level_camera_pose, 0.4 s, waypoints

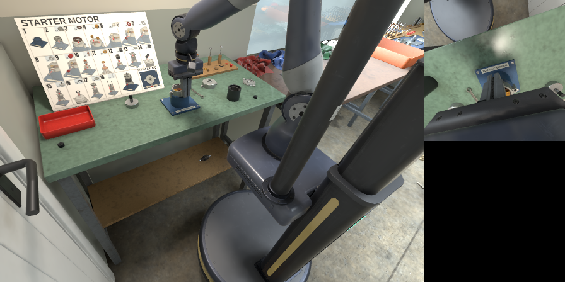R -58 422 693, 1 100 -1, -83 0 -55, 4. Base. Camera 1353, 6 69 72, 100 -9 0
R486605423501600499417500445004 B500500500

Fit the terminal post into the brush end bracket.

R486607423500600500417500445000
